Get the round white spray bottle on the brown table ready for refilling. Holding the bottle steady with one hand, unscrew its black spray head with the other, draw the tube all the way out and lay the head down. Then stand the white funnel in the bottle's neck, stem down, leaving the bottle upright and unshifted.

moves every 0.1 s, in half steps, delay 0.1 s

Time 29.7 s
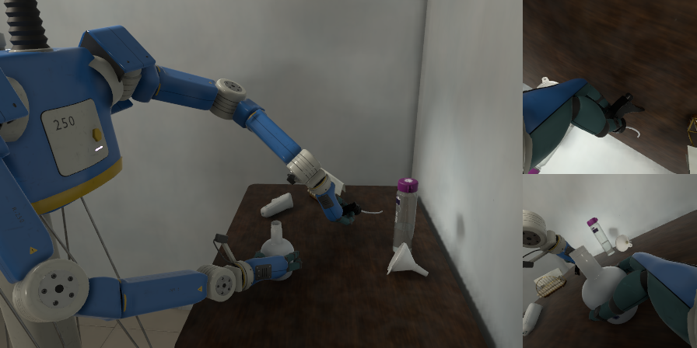C520 R505641478519529594598500480075t516503626i522595627m505590627e410601392 L559639528565541564485424564013t515466623i516439625m504438624e473557558

L496540499
L496526501m500509496
L498514498e503504491
hold
Lt512474490m500512495
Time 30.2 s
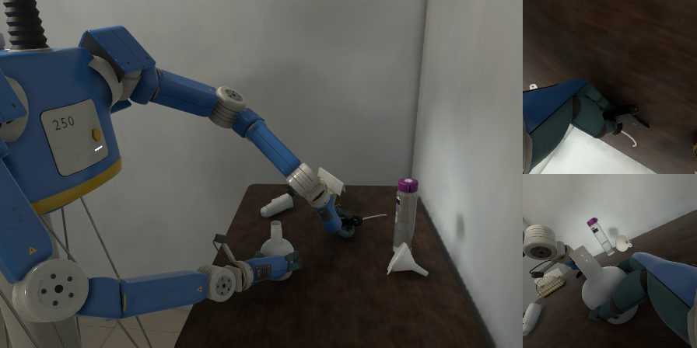C520 R505641478519529594598500480075t516503626i522595627m505590627e410601392 L559645528566540564485424563013t507466623i516441625m504434625e473560555

L498500498
hold
Lt513474489
L498498500t507486496i503512496m500506498
L496496501t499500500i500499500m500501500
L496494503t500502500i499498500m500498500
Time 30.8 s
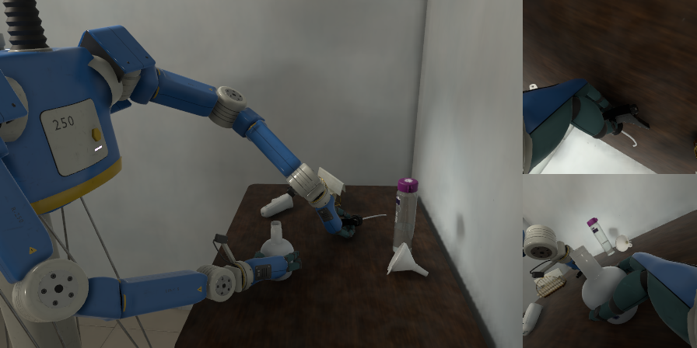C520 R505641478519529594598500480075t516503626i522595627m505590627e410601392 L559645528566540564485424563014t507466623i517441625m503434625e473560555

L496492503t500504500i498496500m500496500
L496490503498500498500t503509501i499489500m500491500
L496492503t506510501i502488499m500493500
L496492499t506507501i502493499m501499500
L493490493t505503501i504498500m501503500
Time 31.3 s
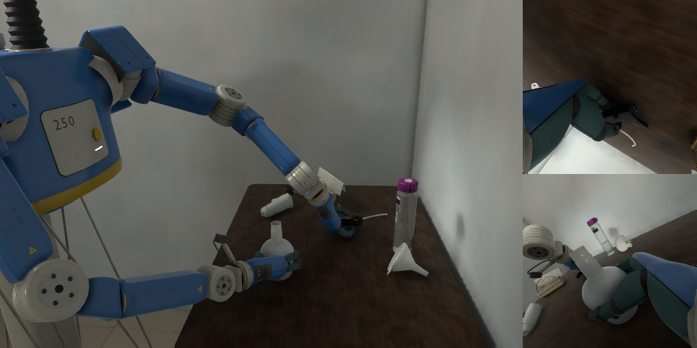C520 R505641478519529594598500480075t516503626i522595627m505590627e410601392 L558644529566541563484425564034t510476624i517429625m503426625e472559557

L483486485t503500501
L474480476i503501500
L468470469t501500500
L470454469t501500500
L478440465496500499500
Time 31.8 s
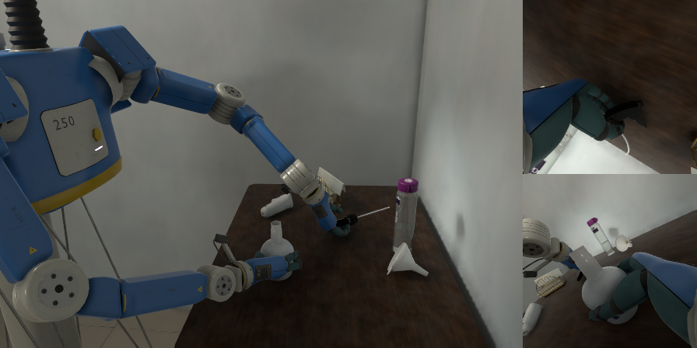C520 R505641478519529594598500480075t516503626i522595627m505590627e410601392 L553640525566541563484425564034t514477625i521429625m504429625e472557559

L491432461487500496500
L507438444475502494500
L519452424460502491500
L528470402447502487500
L534486389440502484500
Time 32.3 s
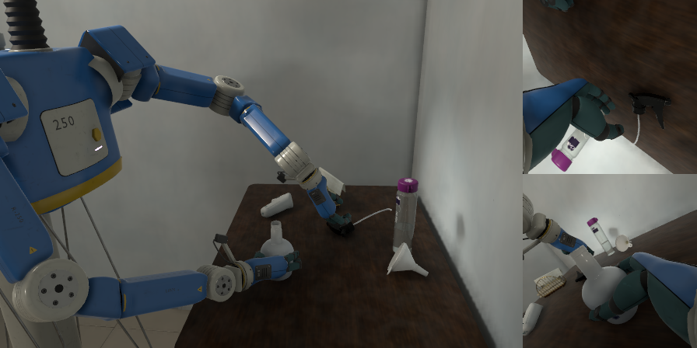C520 R505641478519529594598500480075t516503626i522595627m505590627e410601392 L554627510569550553482441579034t515478625i521429625m504429625e472554561

L532496381436504483500
Rt499543496m500481498 L528502379438504482500
L524508382440504482500
L523512384442504484500
L524516404449502485500
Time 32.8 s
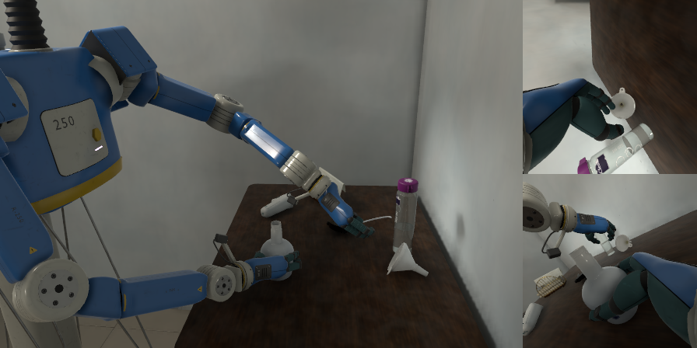C520 R505641478519529594598500480075t515503626i522595627m505590627e410601392 L562627480577560522479491597034t515478625i521429625m504429625e469572551

L528518428457502487500
L527520459468502491500
L521516482481502493500
L511510496489500496500
L504504499
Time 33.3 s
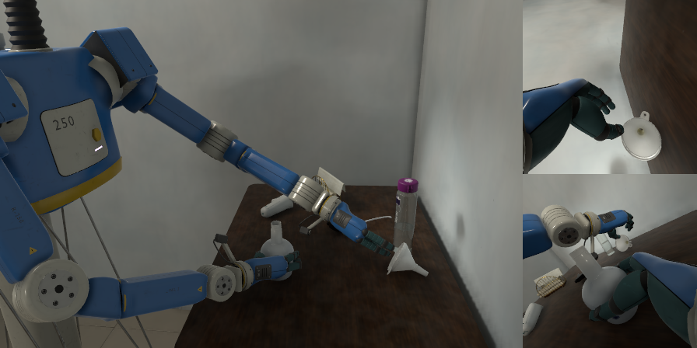C520 R505641478519529594598500480075t515503626i522595627m505590627e410601392 L569632467582557504481521596034t515478625i521429625m504429625e465584538

hold
hold
hold
L506504499502508502500
L514512502502514502500
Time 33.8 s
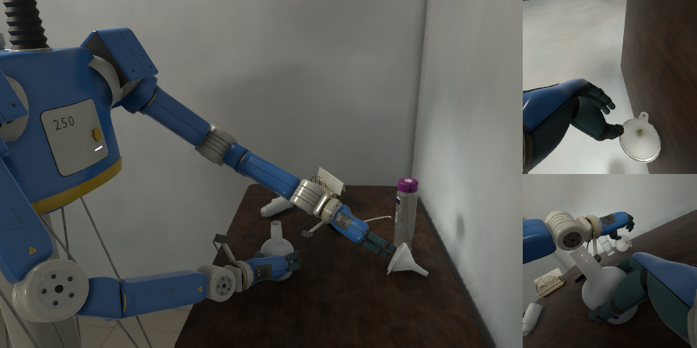C520 R505641478519529594598500480075t515503626i522595627m505590627e410601392 L569633466582557502482522596034t515478625i521429625m504429625e465583538

L529520505502518502500
L535528504503518504500t500496500i500503501m500504500
L541524503
L535520500500506502500i500504500
L522514496t501495499
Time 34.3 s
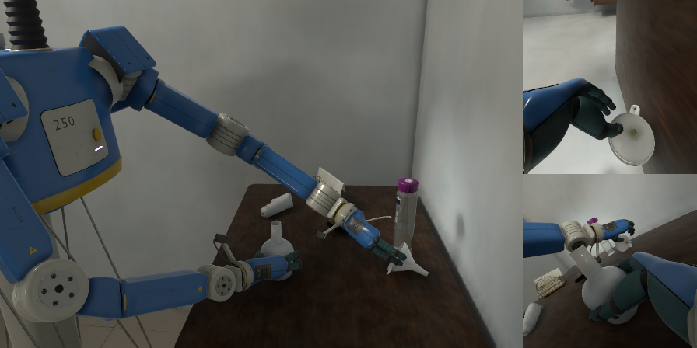C520 R505641478519529594598500480075t515503626i522595627m505590627e410601392 L577639467581559494492520598028t515474625i521431626m504432625e474575531

L512504498t500499500
L504500497
hold
hold
Lt500495500i500504500m500505500
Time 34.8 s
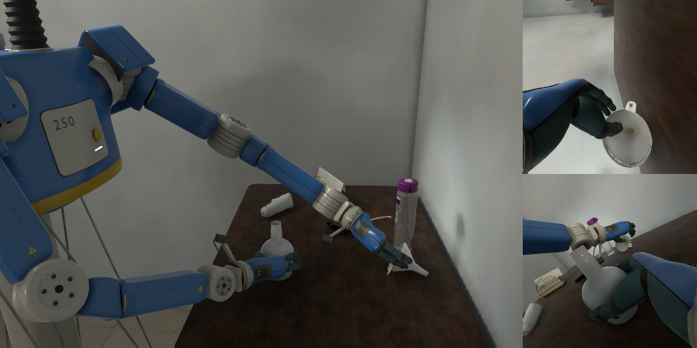C520 R505641478519529594598500480075t515503626i522595627m505590627e410601392 L580640467581559493493521598025t515473624i521433625m504433625e476573522

hold
Lt500495500i500504500m500505500
Lt500495500i500504500m500505500
Lt500495500i500504500m500505500
Lt500495500i500505500m500505500
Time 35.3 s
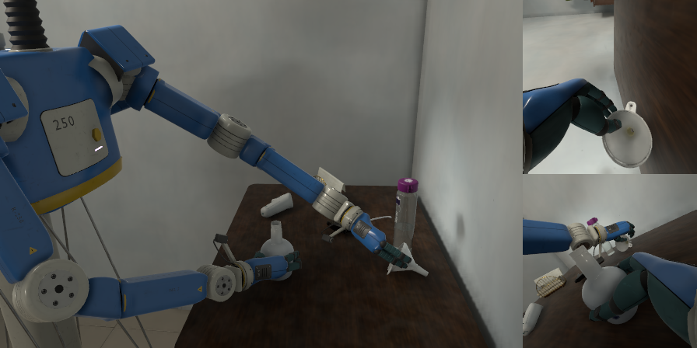C520 R505641478519529594598500480075t515503626i522595627m505590627e410601392 L580640467581559493493520598011t515466625i521439625m504440625e476573522

Lt500495500i500505500m500505500
Lt500495500i500505500m500505500
Lt500495500i500505500m500505500
Lt500495500i500505500m500505500
Lt500497499i500501499m500501499
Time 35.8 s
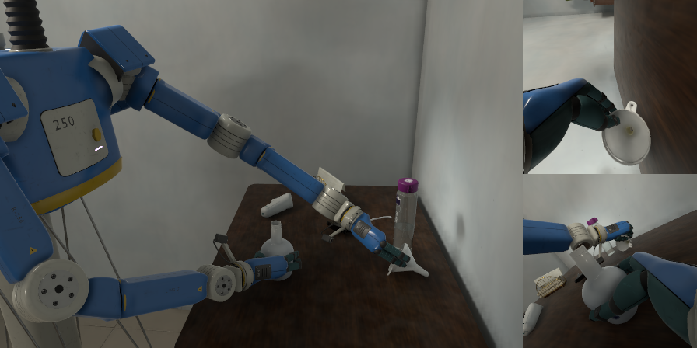C520 R505641478519529594598500480075t515503626i522595627m505590627e410601392 L580640466581559493493520598000t515460625i521445626m504447626e476573522

Lt500492497i500504498m500501498
Lt501487495i499506497m500503498
Lt501487495i499508497m500504498
Lm500505498
hold
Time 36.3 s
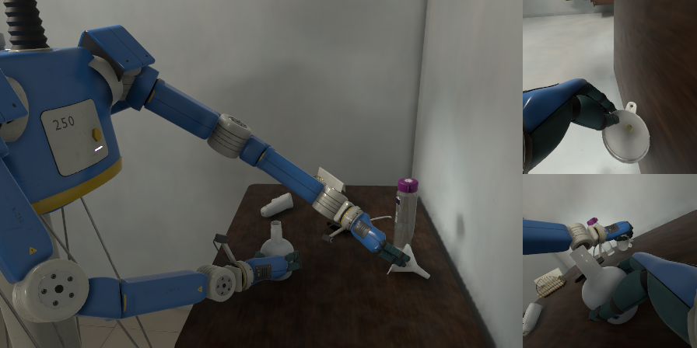C520 R505641478519529594598500480075t515503626i522595627m505590627e410601392 L580640467581559493493520598000t515458624i521446625m504447625e476573522

hold
L498490500
L496478501
L494458501504504501500
L488440502509508503500
L474416500519518507500
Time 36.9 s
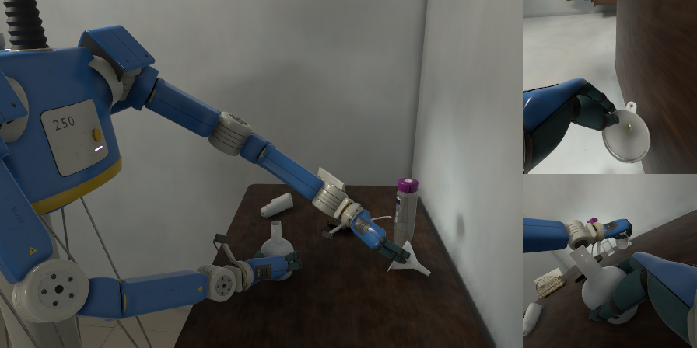C520 R505641478519529594598500480075t515503626i522595627m505590627e410601392 L579635467580559493495519598000t515458624i521446625m504447625e478569530

L458408501528528511500
L448404505535534514500
L443410510539536516500e537312502
L437406511544540517500e521310478
L429406510548542520500e505316457
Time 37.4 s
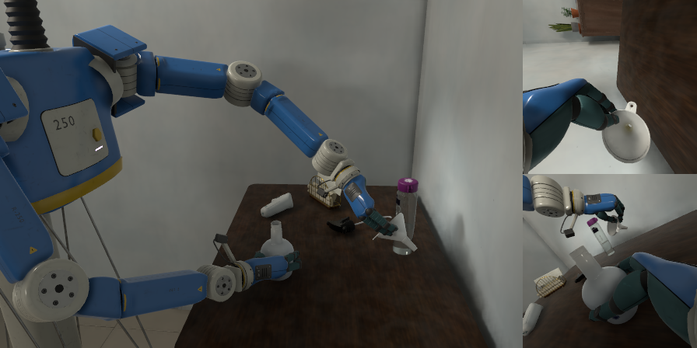C520 R505641478519529594598500480075t515503626i522595627m505590627e410601392 L568614467572568490519494598000t515458624i521446625m504447625e487528538

L415408511550544522500
L402422511550544520500
L390440511550544520500e474384454
L382454512548544518500e474412468
L376462513548542518500e474432480
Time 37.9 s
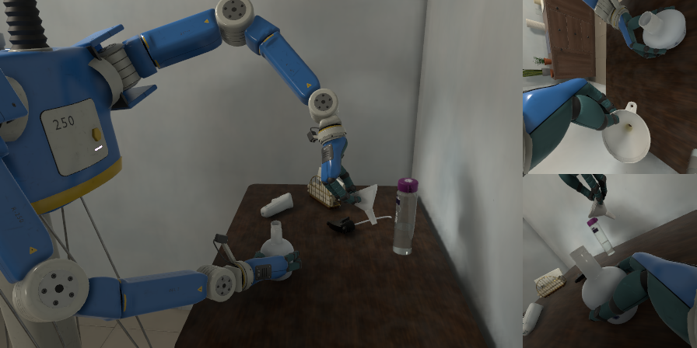C520 R505641478519529594598500480075t515503626i522595627m505590627e410601392 L544597470558581497556463575000t515458624i521446625m504447625e482494528

L376468511546540518500e478448488
L384474510541536515500e485466493
L394482508535532514500e490482502
L404492508528524511500e495496509
L414502507522518508500e500506512
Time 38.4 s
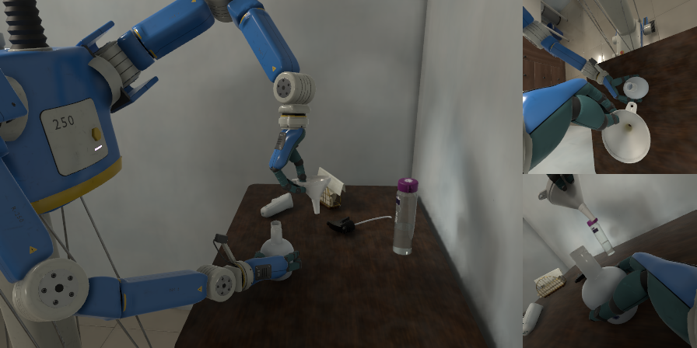C520 R505641478519529594598500480075t515503626i522595627m505590627e410601392 L516592474548587509579453539000t515458624i521446625m504447625e478485528

L422508507515514505500e504510510
L430510506511512504500e503506506
L444506506509508505500e502500498
L460504503507506503500
L478502500
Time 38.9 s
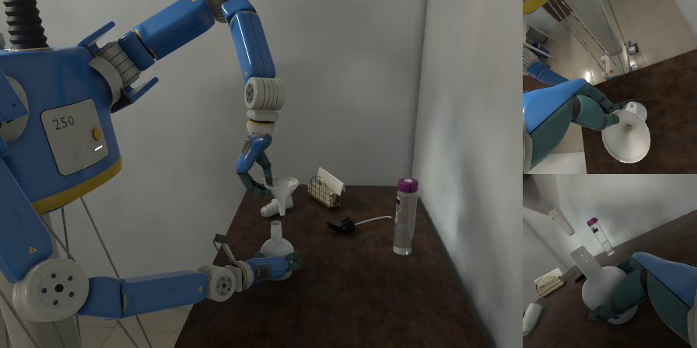C520 R505641478519529594598500480075t515503626i522595627m505590627e410601392 L499594476546588514584452525000t515458624i521446625m504447625e478485529

hold
hold
hold
hold
L500502498504500499500
L500508498506500497500e508514490
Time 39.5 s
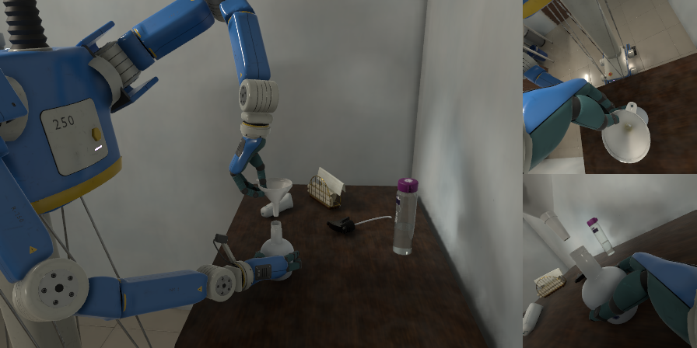C520 R505641478519529594598500480075t515503626i522595627m505590627e410601392 L497594476546588515585452524000t515458624i521446625m504447625e478485528

L499522496508500497500e514526489
L499534496506500497500
L500544498504500497500
L500548498
L498542500
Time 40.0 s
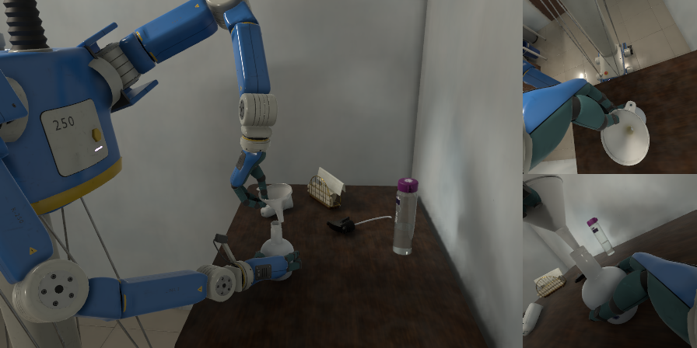C520 R505641478519529594598500480075t515503626i522595627m505590627e410601392 L497603476547586519583449522000t515458624i521446625m504447625e482491524

L498532500
Rt500543496 L498518500
L498508498t500488496m501506497
L498502498
hold
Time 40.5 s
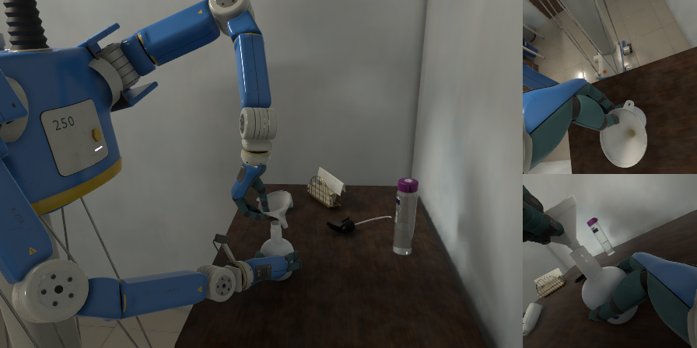C520 R505641478519529594598500480075t515503626i522595627m505590627e410601392 L497608476548586519583449522000t515458624i521446625m504447626e483494522

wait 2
Rt500522500i499488501m500490499 Lt500494498i500504499m500503499
Rt500501500i500499500m500499500 Lt500500499i500501500m500501500
Rt500498500i500502500m500502500 Lt500502500i500498500m500498500
Rt500497500i500504499m500504500 Lt500504500i500496499m500496499
Rt499493499i500511496m500517499 Lt500511500i500489499m500489499
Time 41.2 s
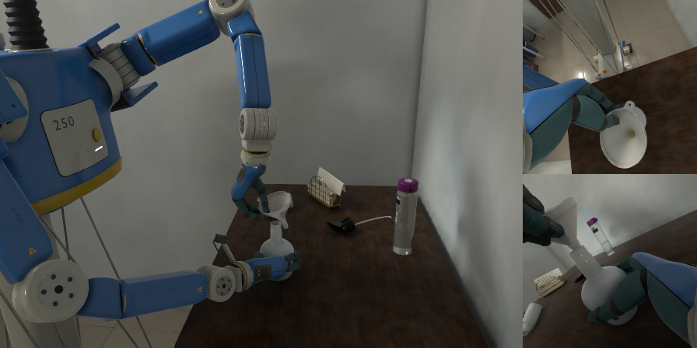C520 R505641478519529594598500480081t516499625i522598626m505592627e410601392 L497608476548586519583449522000t515460624i521445626m504446626e483494522

Rt499482492i499521488m499527492 Lt500517500i500485500m500486500
Rt501479488i499523485m499520492 Lt500512500i500491501m500490500
Rt496484490 Lt500505500
R498496500t500496498i500500499
Rt500503502i500494505
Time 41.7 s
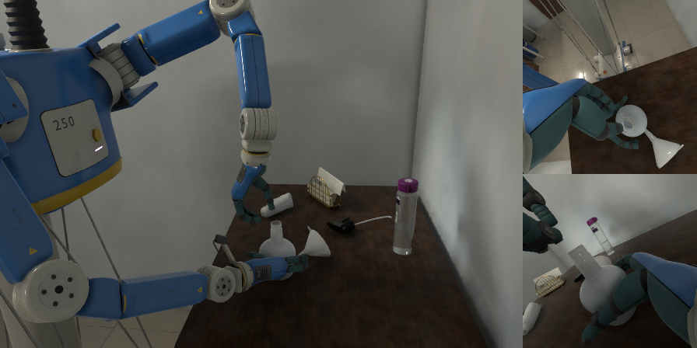C520 R505642478519529594598500480096t514474614i521623612m504617619e410601392 L497608476547586518583449522028t515475624i521432626m504432625e483494522

hold
hold
hold
hold
hold
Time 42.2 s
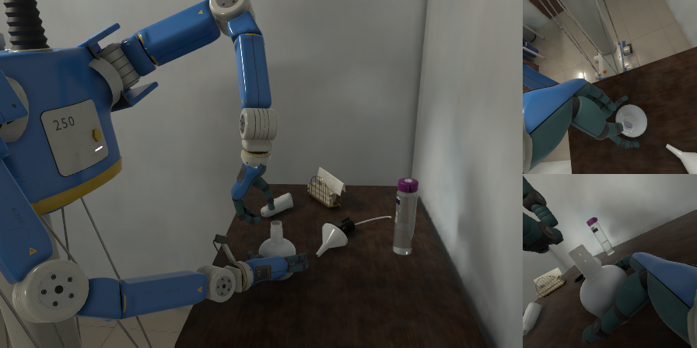C520 R505642478519529594598500480096t515478617i521616618m504617619e410601392 L497608476547586518583449522027t515474624i521432626m504432625e483494522

hold
L498496500
R498496500 L496494499
R498494500 L494490499
L491486497
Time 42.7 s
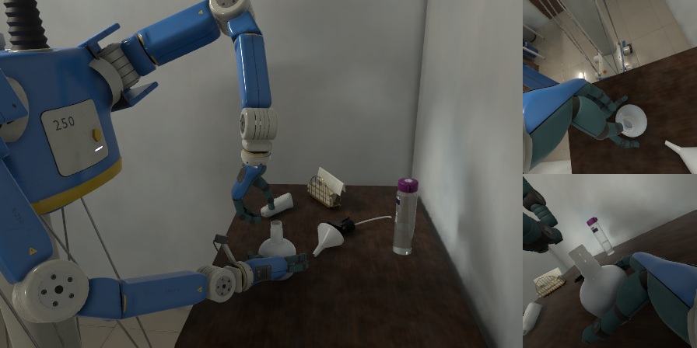C520 R505642478519529594598500480096t515478617i521616618m504617619e410601392 L497608476547586518583449522027t515474624i521432626m504432625e483494522

R498496498 L485478495
L474466490
R497496496 L457452487
R496494490 L442444482
R492488477 L430444480
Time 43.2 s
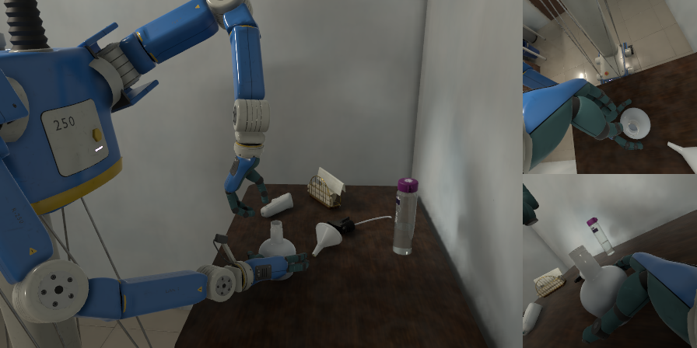C520 R505641478519529594598500480096t515478617i521616618m504617619e409601391 L491601474548586518583449522027t515474624i521432626m504432625e480487522

R489482461 L428448480
R487476446 L436458483
R486470433 L455470487
R485466425 L472482493
R483462424
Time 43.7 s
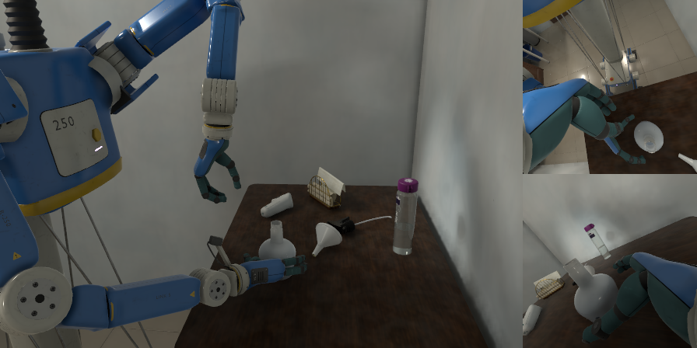C520 R503636466519529594598500480096t515478617i521616618m504617619e406597378 L477591470548586518583449521027t515474624i521432626m504432625e475479520

R485466436
R488474453
R494484475
R496492490
hold
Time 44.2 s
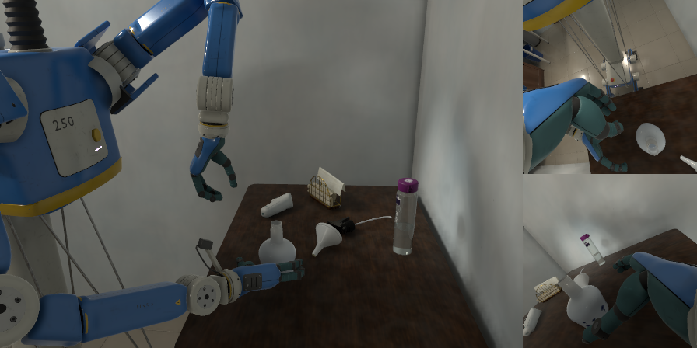C520 R500630453519529594598500480096t515478617i521616618m504617619e403592368 L476590469548586519583449522027t515474624i521432626m504432625e475479521

hold
hold
R498496500
L498496502500498500500t500503500i500497500m500497500
L505496505498492502500
L514496510497482505500
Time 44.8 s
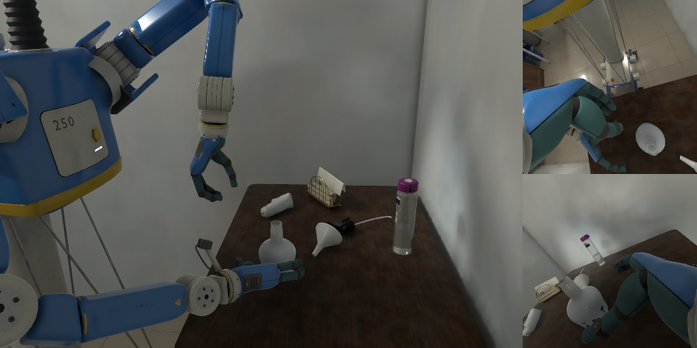C520 R500630453519529594598500480096t515478617i521616618m504617619e403592367 L477590470547586519583450523031t515476624i521430626m504430625e475479521

L526498520493466509500
L537498528490450512500
L549498538489434516500
L558496545487424518500
L561496546485422521500
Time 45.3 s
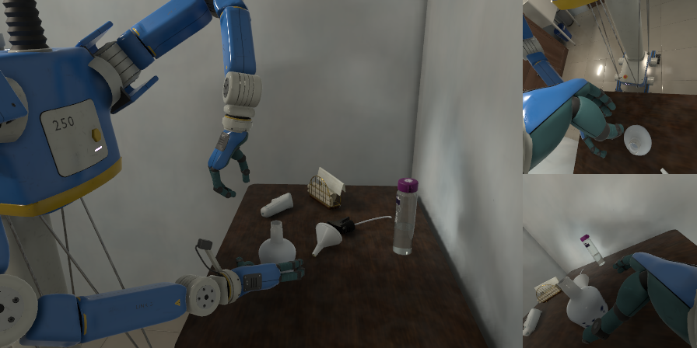C520 R500630453519529594598500480096t515478617i521616618m504617619e403592367 L486590477525593529569462562033t515477624i521429626m504429625e475485537

L558496545485424519500e492544583
L561498546487424518500e489546579
R498498500 L561500550487422520500e484538570
L561506550485422521500
L561516550485424519500
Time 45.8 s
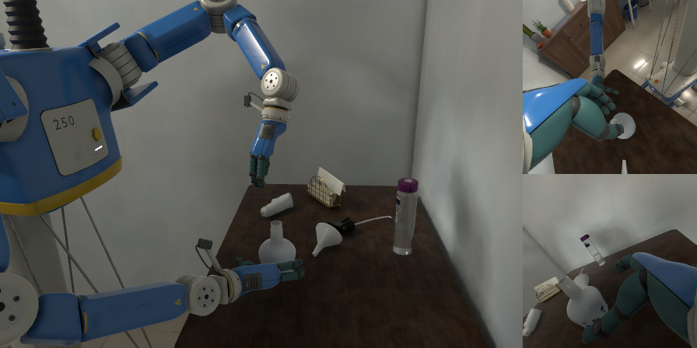C520 R500630453519529594598500480096t515478617i521616618m504617619e403592368 L501591489489597522518481596033t515477624i521429626m504429625e472494556

L564532556487424518500
L567548561487420518500
L568556563487422518500
L568562563487422518500
L568564563485424519500
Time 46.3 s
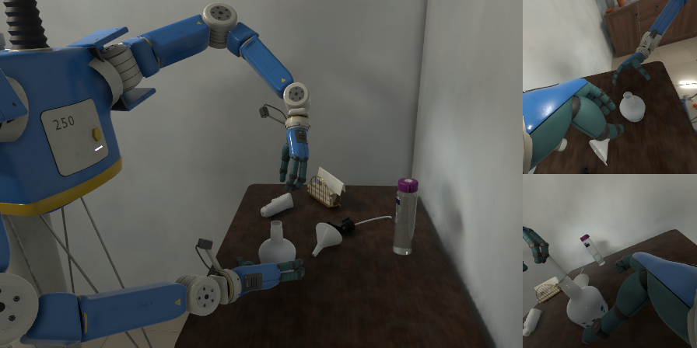C520 R500630454519529594598500480096t515478617i521616618m504617619e403592368 L517603502466594495456489589033t515477624i521429626m504429625e470506565

L566566566485420519500
L564566566487420518500
L562564562487424518500
L554562552487424518500
L541558538487426517500
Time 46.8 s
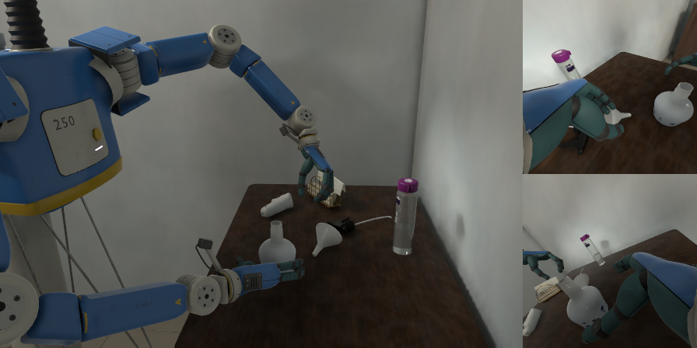C520 R500630454519529594598500480096t515478617i521616618m504617619e403592368 L533619517466585460412485544033t515477624i521429626m504429625e471520568

L523548518490436514500
L509538503492450512500
L498522490493466509500
L494514489497478505500
L496504490498490502500
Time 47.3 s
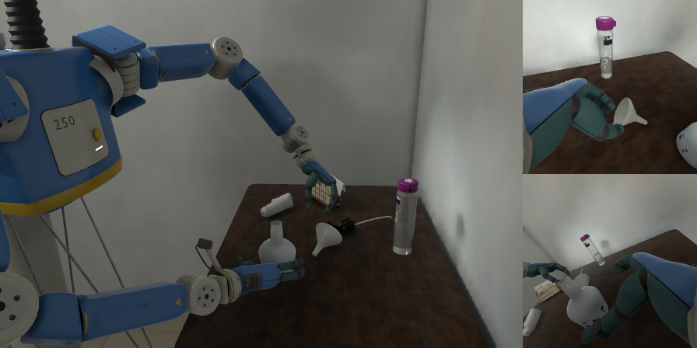C520 R500630454519529594598500480096t515478617i521616618m504617619e403592368 L537628518477579443403478508033t515477624i521429626m504429625e470526569

L495500497500496500500
L498496498
hold
hold
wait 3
L498496498
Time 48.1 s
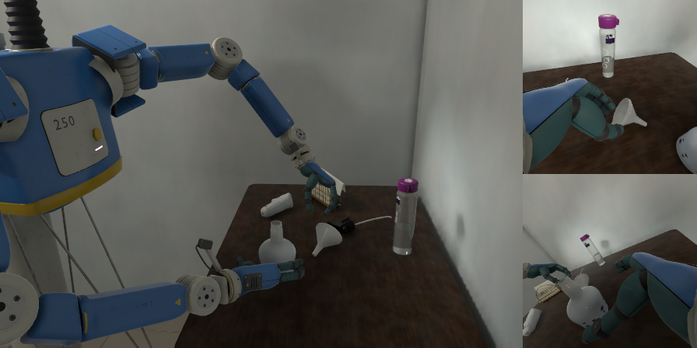C520 R500630454519529594598500480096t515478617i521616618m504617619e403592368 L537629518478579442403478506033t515477624i521429626m504429625e470526569

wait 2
L497504492
L496514487
L492526477
L489534471502498498500t500496500i500504500m500504500
L489536471t501495499i500504499m500501499
L489532473t500497500i500504500m500504500
